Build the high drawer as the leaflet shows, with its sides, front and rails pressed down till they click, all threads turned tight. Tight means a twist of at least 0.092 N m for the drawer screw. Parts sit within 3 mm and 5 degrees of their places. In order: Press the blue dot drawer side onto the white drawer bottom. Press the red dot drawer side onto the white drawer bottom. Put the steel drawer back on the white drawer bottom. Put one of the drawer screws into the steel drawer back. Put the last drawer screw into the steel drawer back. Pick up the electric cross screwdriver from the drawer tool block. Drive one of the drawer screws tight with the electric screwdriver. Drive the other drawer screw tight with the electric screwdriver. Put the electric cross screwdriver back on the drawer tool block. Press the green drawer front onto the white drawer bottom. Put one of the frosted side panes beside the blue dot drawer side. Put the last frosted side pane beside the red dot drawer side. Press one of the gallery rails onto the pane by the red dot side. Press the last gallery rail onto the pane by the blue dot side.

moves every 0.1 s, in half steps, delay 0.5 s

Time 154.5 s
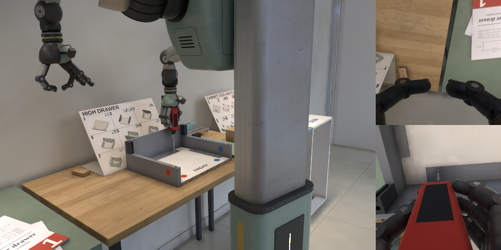C513 R480583623500600500435500424036t500472644i523525646m500526646r477520646e538477592 L401524498500600500437500422016t500518629i523397629m500484630r477397629e397439426

hold
hold
hold
hold
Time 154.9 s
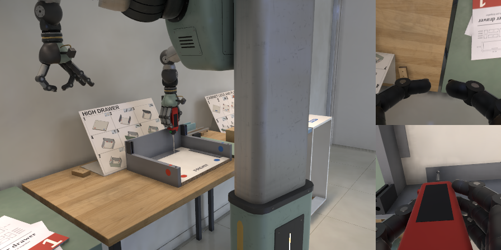C513 R480584623500600500435500424036t500472644i523525646m500526646r477520646e538477592 L401524498500600500437500422016t500518629i523397629m500484630r477397629e397439426

hold
Rt500527490m500482494r500487496
hold
R506508498
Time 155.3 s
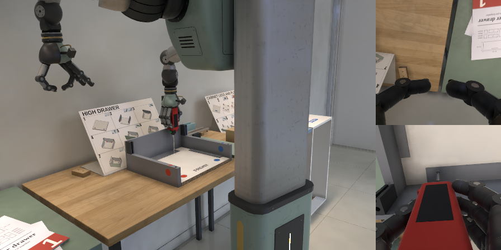C513 R480584623500600500435500424036t500472644i523525646m500526646r477520646e538477592 L401524498500600500437500422016t500518629i523397629m500484630r477397629e397439426

hold
hold
hold
hold
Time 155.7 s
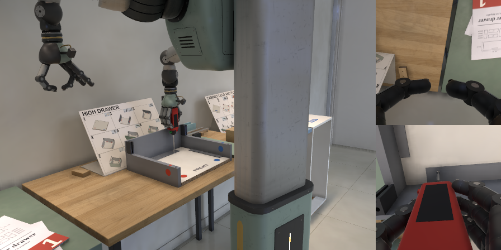C513 R480584623500600500435500424036t500472644i523525646m500526646r477520646e538477591 L401524498500600500437500422016t500518629i523397629m500484630r477397629e397439426

hold
R505506496
R505508496
hold
